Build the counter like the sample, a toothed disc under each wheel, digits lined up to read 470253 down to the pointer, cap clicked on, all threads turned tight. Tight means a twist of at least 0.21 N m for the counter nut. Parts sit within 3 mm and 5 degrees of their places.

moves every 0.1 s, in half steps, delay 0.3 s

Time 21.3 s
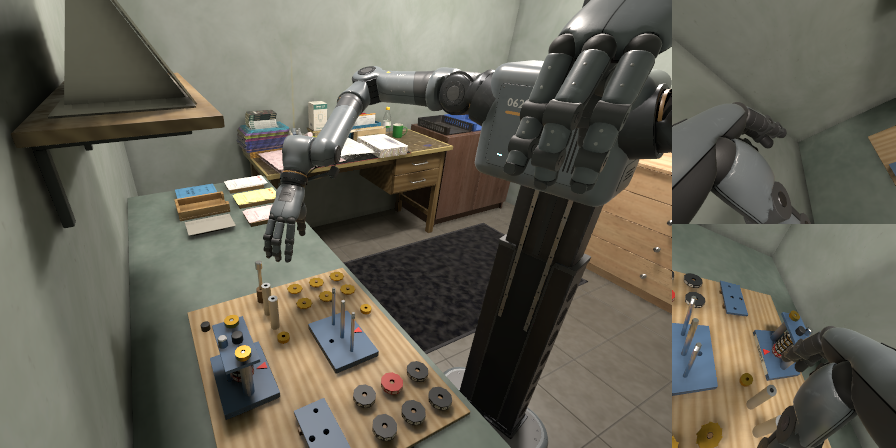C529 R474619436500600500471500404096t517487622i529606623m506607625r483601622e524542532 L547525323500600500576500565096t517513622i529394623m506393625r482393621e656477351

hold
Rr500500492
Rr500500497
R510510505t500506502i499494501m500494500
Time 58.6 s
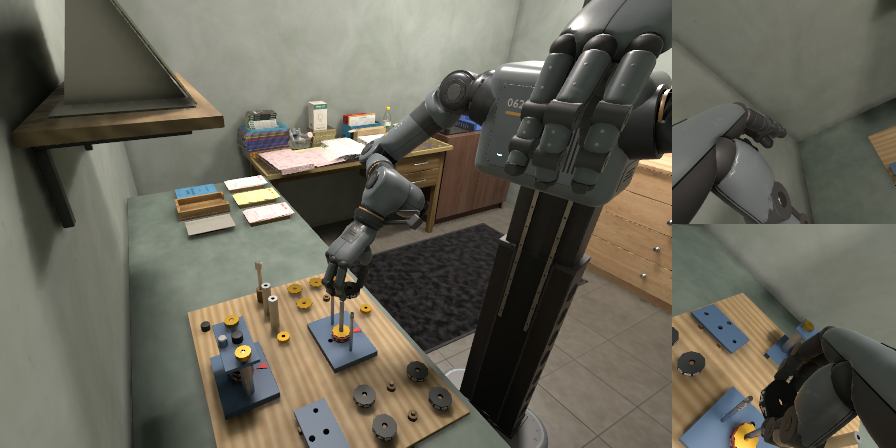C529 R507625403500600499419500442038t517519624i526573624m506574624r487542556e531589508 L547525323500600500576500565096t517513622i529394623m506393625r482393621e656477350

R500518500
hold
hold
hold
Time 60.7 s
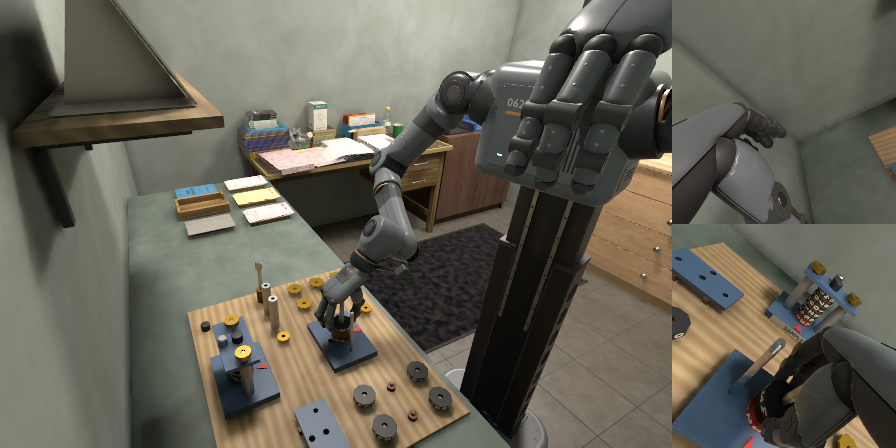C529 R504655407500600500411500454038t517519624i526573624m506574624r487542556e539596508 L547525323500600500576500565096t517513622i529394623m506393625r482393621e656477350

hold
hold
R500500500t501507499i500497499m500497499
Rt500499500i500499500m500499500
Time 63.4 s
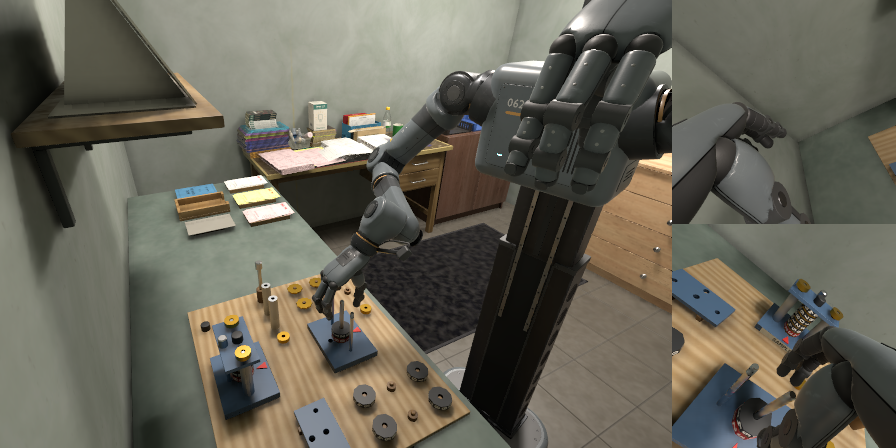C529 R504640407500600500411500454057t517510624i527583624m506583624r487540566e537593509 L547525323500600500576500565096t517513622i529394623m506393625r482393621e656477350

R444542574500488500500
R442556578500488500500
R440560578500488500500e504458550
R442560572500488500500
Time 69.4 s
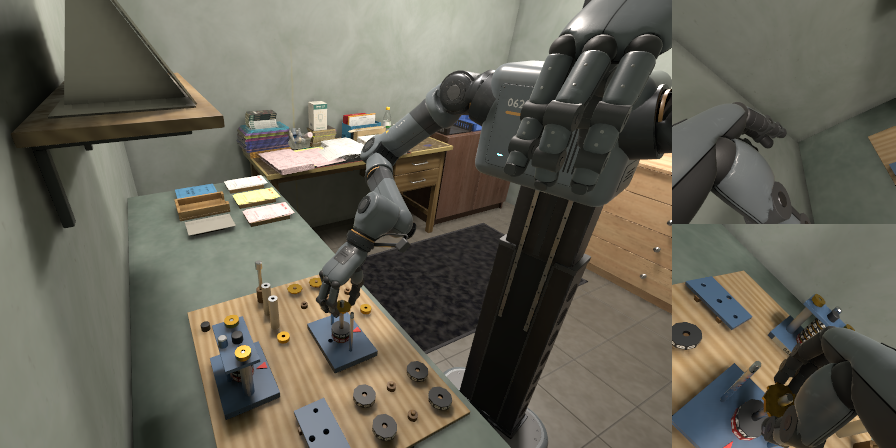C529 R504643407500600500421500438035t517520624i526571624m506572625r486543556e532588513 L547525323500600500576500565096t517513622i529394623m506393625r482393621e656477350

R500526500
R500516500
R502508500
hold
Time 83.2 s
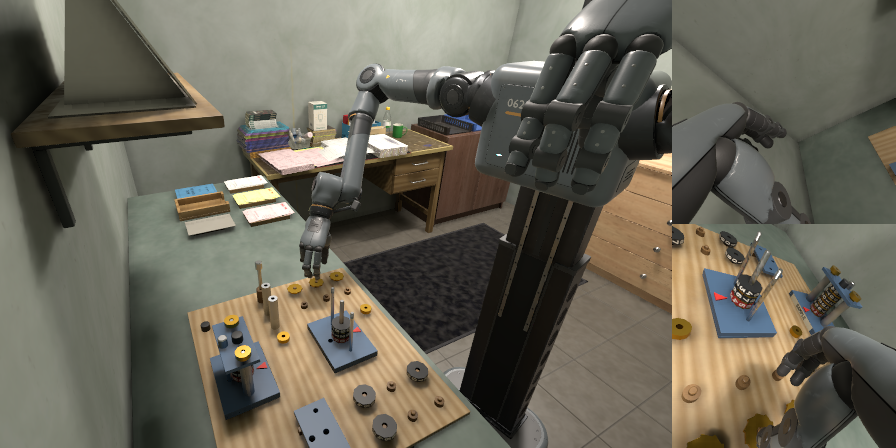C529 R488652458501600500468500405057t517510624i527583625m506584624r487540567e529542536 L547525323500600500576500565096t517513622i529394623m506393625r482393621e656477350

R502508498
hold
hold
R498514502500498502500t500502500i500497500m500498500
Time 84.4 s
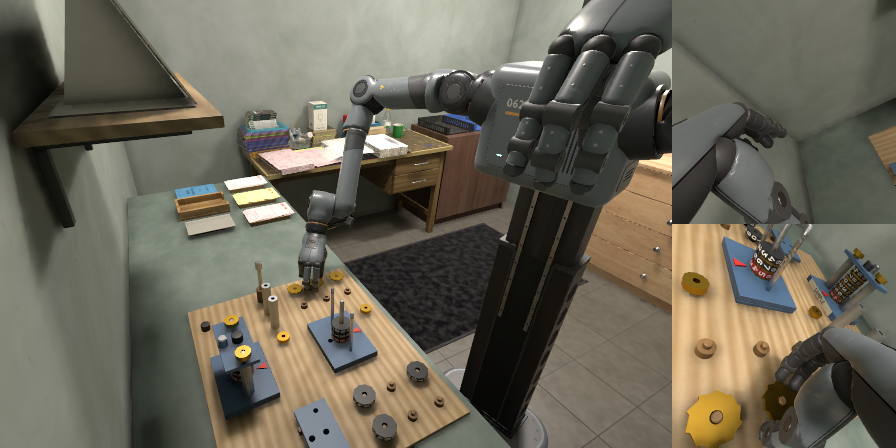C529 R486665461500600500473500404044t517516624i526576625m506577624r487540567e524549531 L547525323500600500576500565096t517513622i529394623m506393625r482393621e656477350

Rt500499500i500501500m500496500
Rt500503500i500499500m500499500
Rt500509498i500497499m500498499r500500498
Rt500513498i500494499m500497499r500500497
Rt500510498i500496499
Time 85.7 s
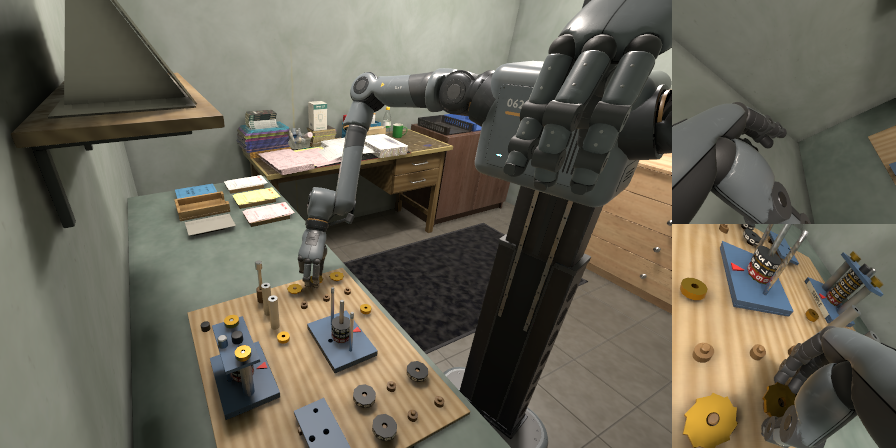C529 R486662461500600500473500404035t517520624i526571624m506572625r487540560e524547531 L547525323500600500576500565096t517513622i529394623m506393625r482393621e656477350

R515416459t502513498
R525430434i499493499r500501499
R533448410r500502499
R536462398
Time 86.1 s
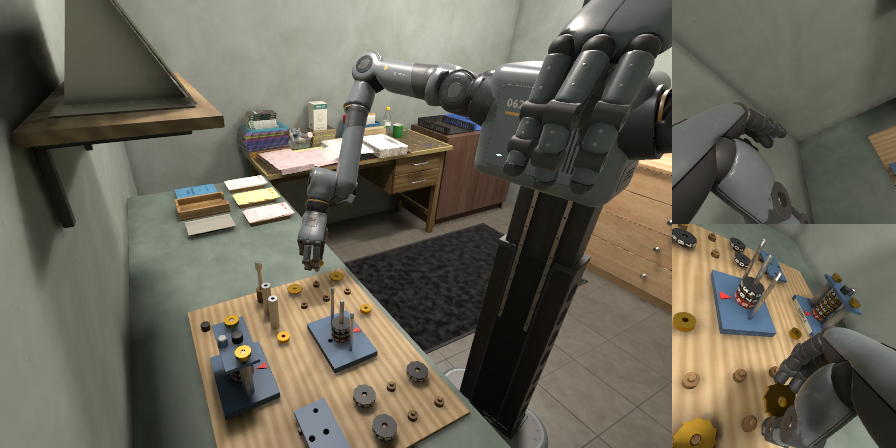C529 R487645458500600500473500404035t517520623i526571624m506572624r487541557e525534533 L547525323500600500576500565096t517513622i529394623m506393625r482393621e656477350

R534468392
R534470390
R536472392e475574464
R538474393
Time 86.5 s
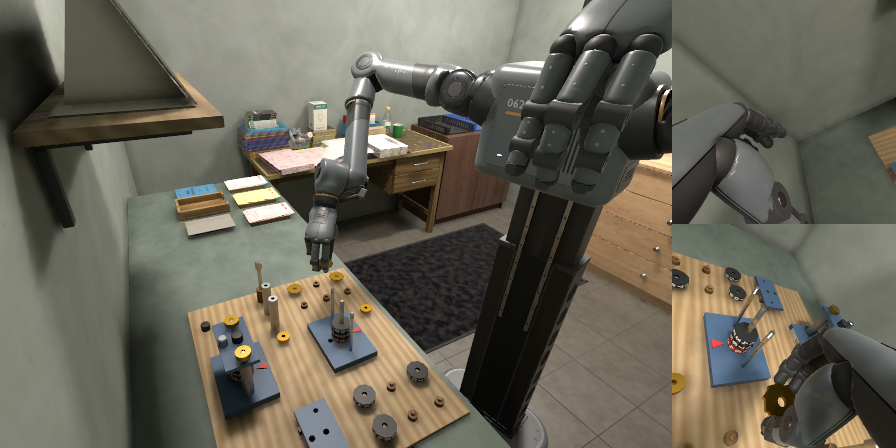C529 R494634439500600500473500404035t517520624i526571625m506572624r486543556e524534531 L547525323500600500576500565096t517513622i529394623m506393625r482393621e656477350

R538480395
R526496422
R513520463
R503526492
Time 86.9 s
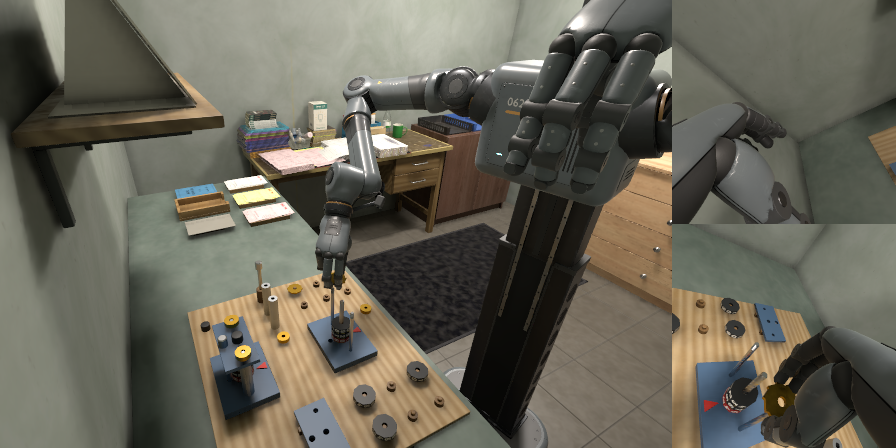C529 R502629415500600500473500404035t517520624i526571625m506572624r486543556e519549524 L547525323500600500576500565096t517513622i529394623m506393625r482393621e656476350

L500498504
L500498504
hold
R502500498
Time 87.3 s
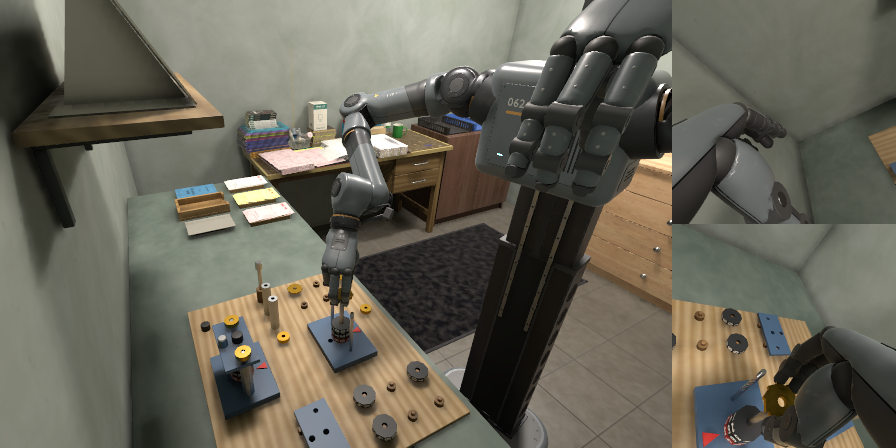C529 R504632407500600500473500404035t517520624i526571625m506572624r486543556e516559517 L547525323500600500576500565096t517513622i529394623m506393625r482393621e656477350

R500506500
R496516502
R496520504
R498516502
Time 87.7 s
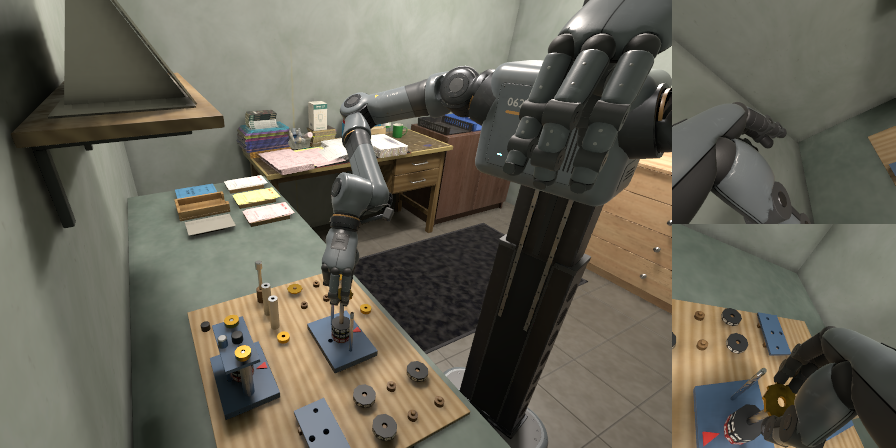C529 R504632407500600500473500404035t517520624i526571625m506572624r486543556e517559517 L547525323500600500576500565096t517513622i529394623m506393625r482393621e656477350

R498514500
R500514500
R500524500 L502500498
R500538500
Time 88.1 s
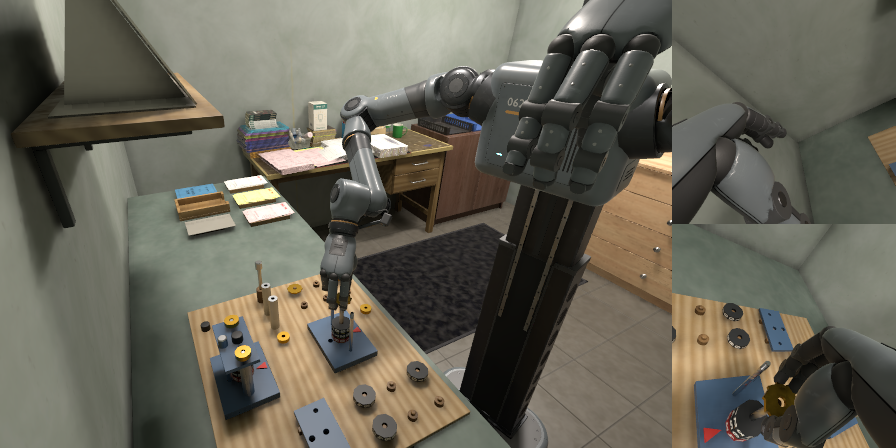C529 R504636407500600500473500404035t517520624i526571625m506572624r486543556e517561516 L546525323500600500576500565096t517513622i529394623m506393625r482393621e656477350

R500548500t500513497
R500552500
R500542500
R500526500
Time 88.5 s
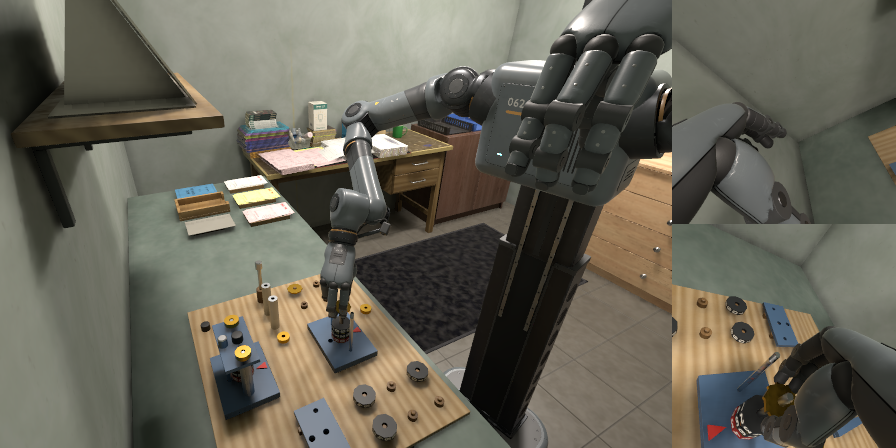C529 R504643407500600500473500404035t518520624i526571625m506572624r486543556e518564516 L547525323500600500576500565096t517513622i529394623m506393625r482393621e656477350

R500512500
hold
hold
Rt501509499i500496499m500495499
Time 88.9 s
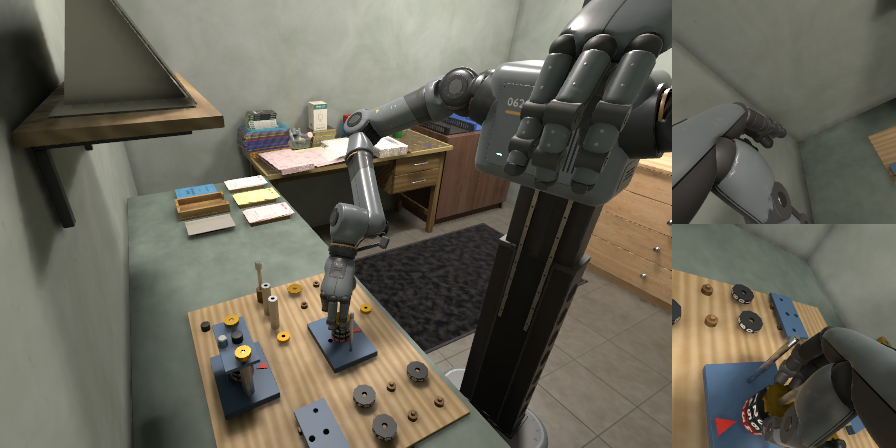C529 R504651407500600500473500404035t517520623i526571625m506572624r486543556e520570514 L547525323500600500576500565096t517513622i529394623m506393625r482393621e656477350

Rt500503500i500499500m500499500
Rt500499500i500501500m500501500
Rt500499500i500501500m500501500
Rt500498500i500502500m500502500
Rt500498500i500503500m500503500
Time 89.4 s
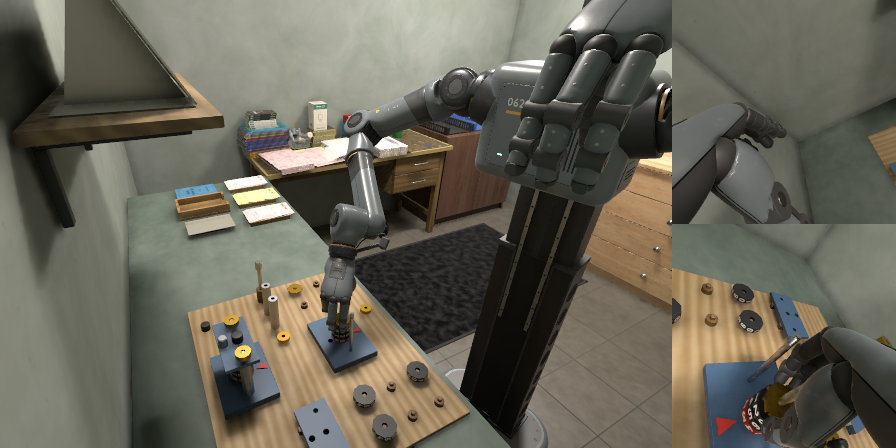C529 R504651407500600500473500404036t517519623i526571625m506572625r486543556e520570514 L547525323500600500576500565096t517513622i529394623m506393625r482393621e656477350

Rt500494500i501508500m500506500r500499502
Rt500492500i501511500m500509500r500498506
Rr500497506
Rr500498507
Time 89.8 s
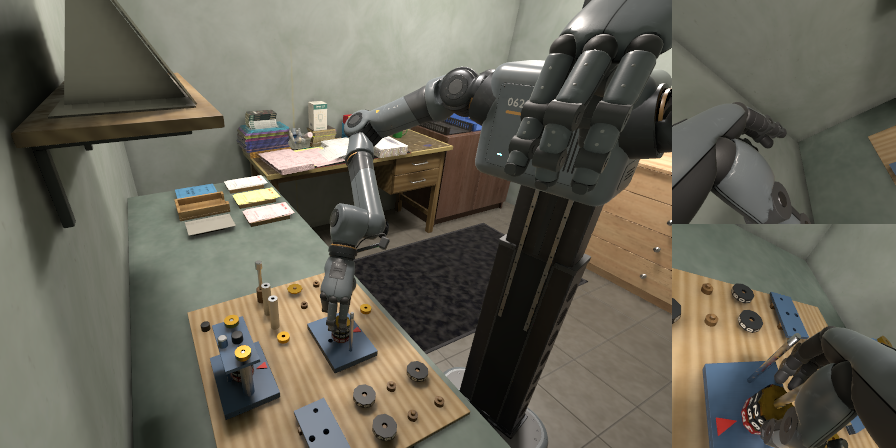C529 R504651407500600500473500404041t517517624i526574625m506575625r486543556e520570514 L547525323500600500576500565096t517513622i529394623m506393625r482393621e656477350

Ri500501500m500502500r500499505
hold
Rr500500502
R500498500
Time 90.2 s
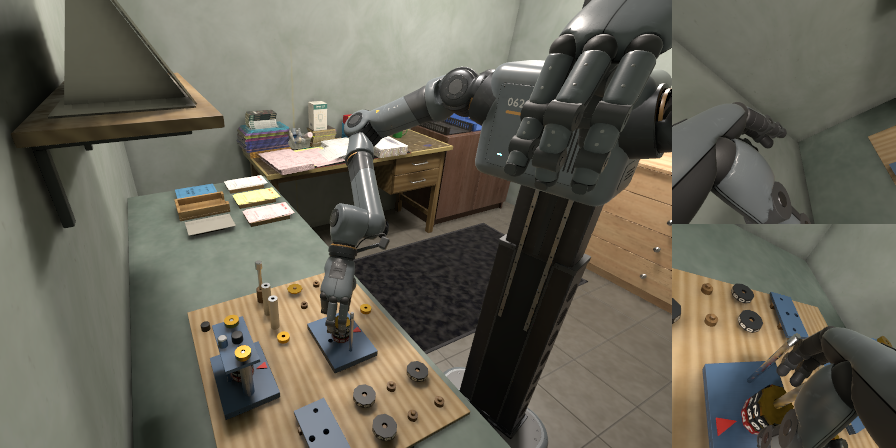C529 R504651407500600500473500404057t516510624i527584625m506583625r487540564e520570514 L547525323500600500576500565096t517513622i529394623m506393625r482393621e656477350

hold
hold
R500494502
R500478502
R500460500
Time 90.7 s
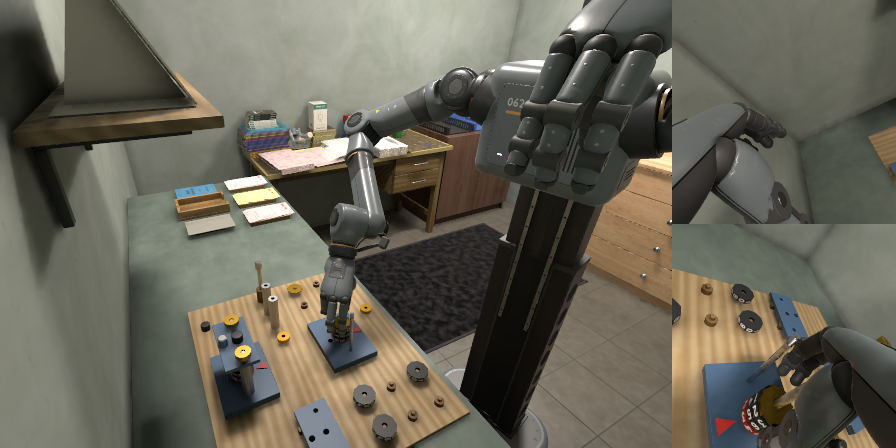C529 R504650407500600500473500404058t516509623i527584625m506584625r487540566e520570514 L547525323500600500576500565096t517513622i529394623m506393625r482393621e656477350

R500438500
R502422498e481448509
R507418486500498500500
R512430469500494500500
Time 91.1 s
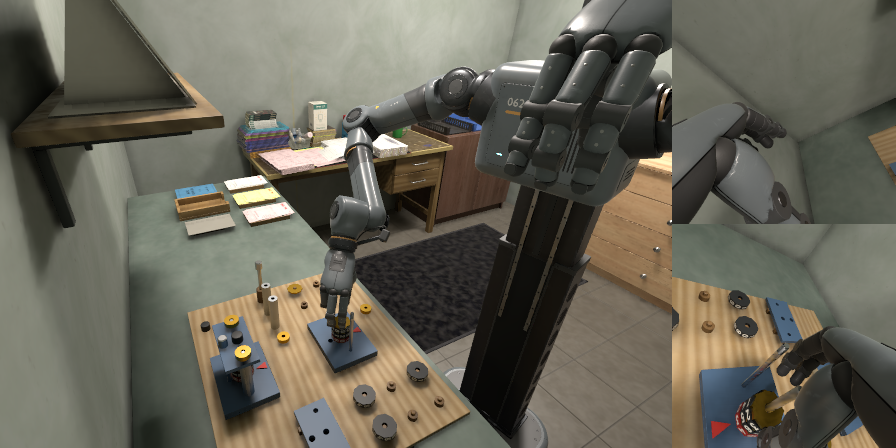C529 R504644407500600500473500404058t516509623i527584625m506584625r487540566e519567515 L547525323500600500576500565096t517513622i529394623m506393625r482393621e656477350

R523468438500486500500
R533506410502480500500
R538524399502476500500
R538526397500476500500
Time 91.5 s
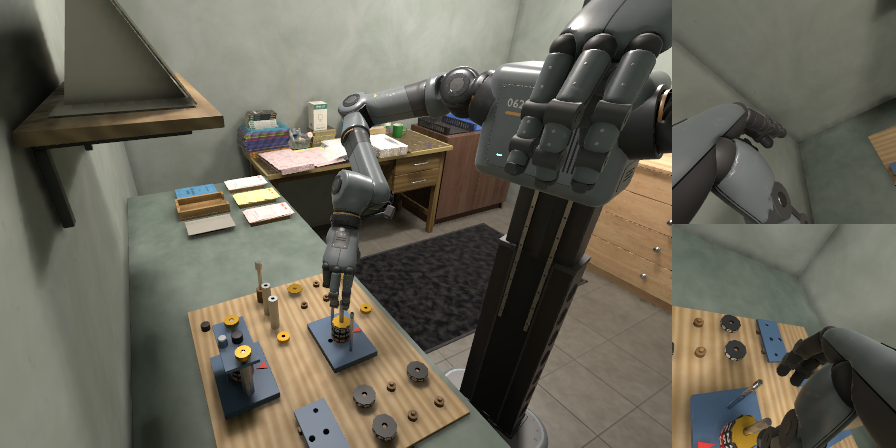C529 R505628402500600499476499403058t516509623i527584625m506584625r487540566e515558515 L547525323500600500576500565096t517513622i529394623m506393625r482393621e656477350

R538528399498478500500
R540528401498478500500
R540528403498478500500
R535532406500480502500
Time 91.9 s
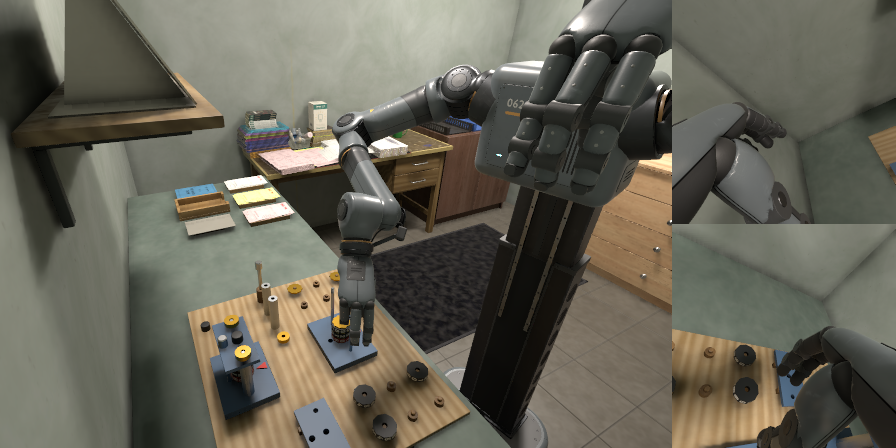C529 R513634380500600501493501400058t516509623i527584625m506584625r487540566e511568496 L546525323500600500576500565096t517513622i529394623m506393625r482393621e656477350

R530544418500482502500
R523554436498486500500e524514426
R513566463498492500500e524518452
R505568486e524524474
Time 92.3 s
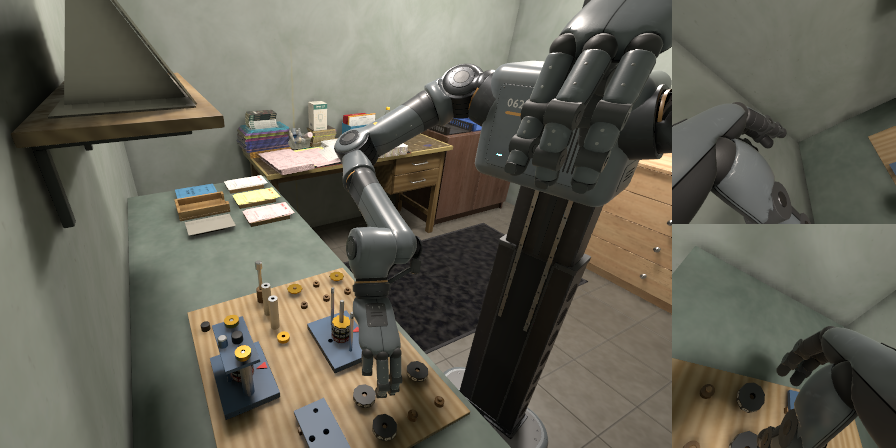C529 R521641360500600501510501400058t516509623i527584625m506584625r487540566e513573473 L547525323500600500576500565096t517513622i529394623m506393625r482393621e656477350

R500558502
R498540504 L498498504
R498520502
R500506500 L502500498
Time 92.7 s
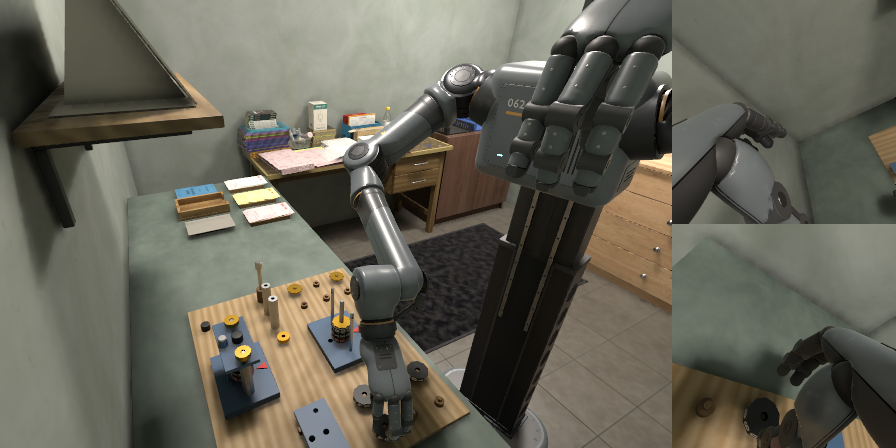C529 R524654352500600501515501401058t516509623i527584625m506584625r487540566e518577461 L547525323500600500576500565096t517513622i529394623m506393625r482393621e656477350

hold
R502500500 L502500500
hold
Rt500497501i500504501m500494498
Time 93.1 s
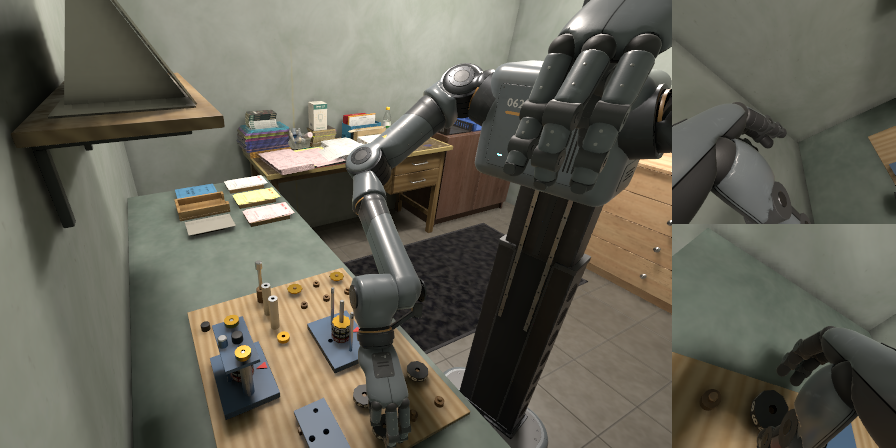C529 R524658353500600500515500401058t516509623i527584625m506584625r487540566e520579460 L547525323500600500576500565096t517513622i529394623m506393625r482393621e656477350

Rt500490501i501511501m500478488
Rt501483500i502517500m500466470
Rt501482498i502517498m500467458
Rm500481467
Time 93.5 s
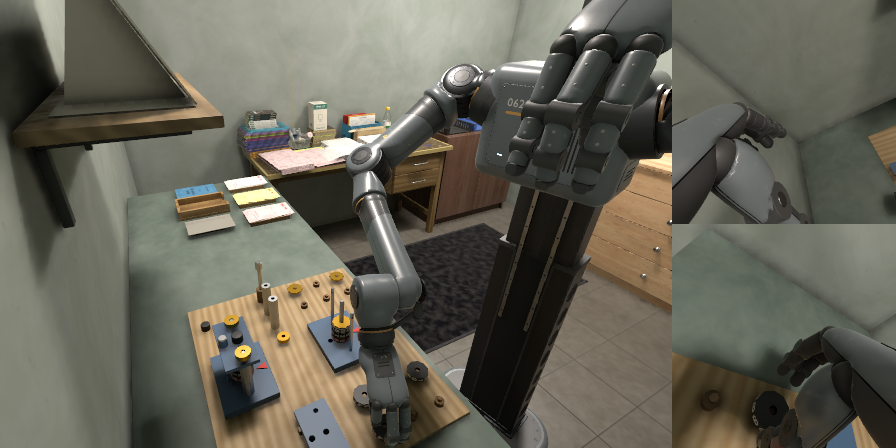C529 R524658353500600500515500401059t516507624i527586626m506581624r487540566e520579460 L547525323500600500576500565096t517513622i529394623m506393625r482393621e656477350

Rt500494498
Rm500498493
Rm500500495
hold
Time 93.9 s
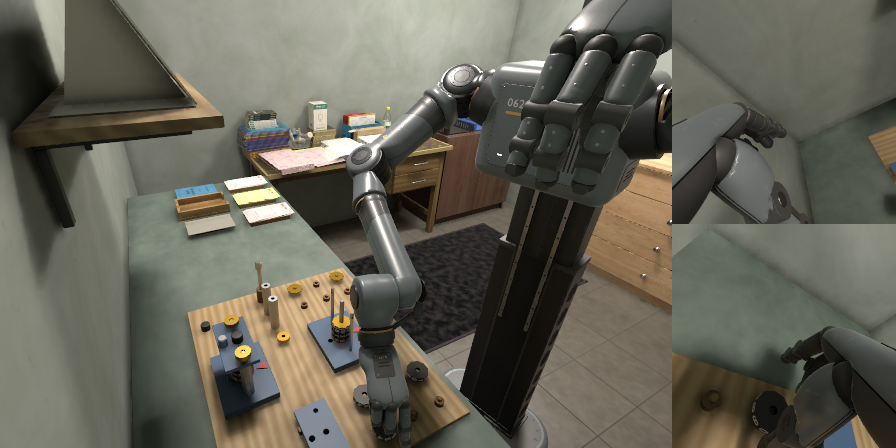C529 R524658353500600500515500401068t517489623i529604624m506544582r487540566e520579460 L547525323500600500576500565096t517513622i529394623m506393625r482393621e656477350

R500498500t500508502i500498501 L500500500
R500478500t500514502i499492501
R498452504500502500500t500517499i499488501
R485436533500512500500t500513495i499488499
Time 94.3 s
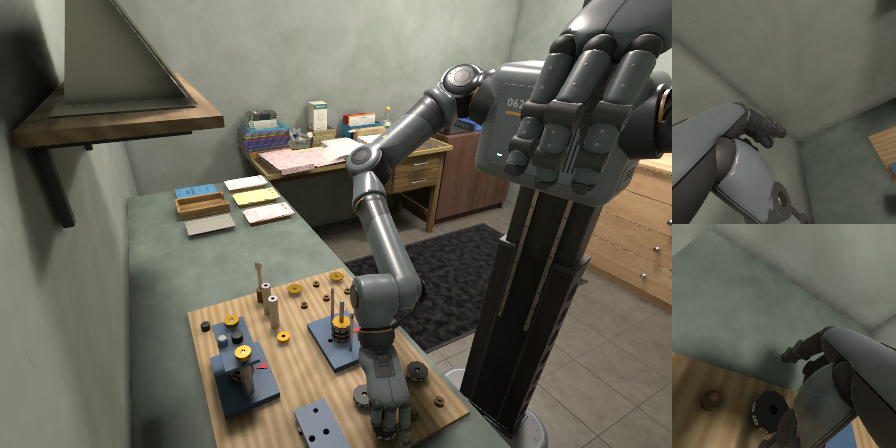C529 R524658353500600500515500401070t517488622i529604624m506544576r487540566e520579460 L547525323500600500576500565096t517513622i529394623m506393625r482393621e656477350

R473434568500526500500t500511489i499490495
R463448593500536498500t500509487i499489488
R458460605500540498500t500504493i500490486 L498498506
R458468609500542500500t500503494i500497493
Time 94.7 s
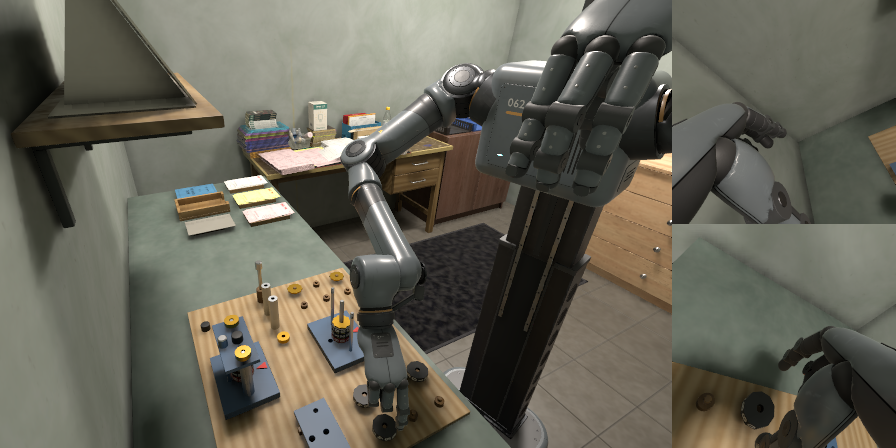C529 R522648357499600500509500400044t517506621i528591625m506544575r487540566e517577465 L547526323500600500576500565096t517513622i529394623m506393625r482393621e656477350

R458470609500544500500t500500499i500499498e506484609
R460472607502544498500t500504498i500498501m500500499r500500499 L504500496
R460472607502542498500t500501499i500498498r500500501
R458474607500542500500t500502500i500498500r500501500
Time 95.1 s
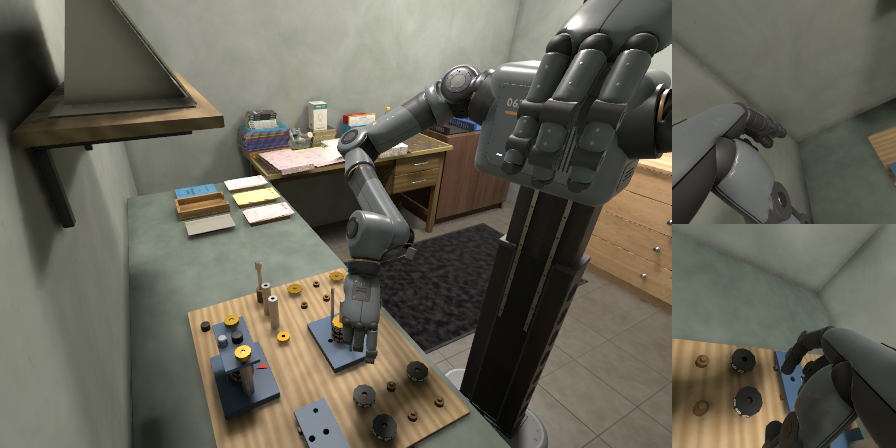C529 R513639380500600499478499402032t517513610i527580612m506544575r487540566e515577489 L546525324500600500576500565096t517513622i529394623m506393625r482393621e656477350

R460482601500540500500t500504500i500496499m500500497r500501498 L500500502
R473504568502526500500t500499500i500500498m500500501r500501500
R488526527502512500500m500500501r500500501
R496526504
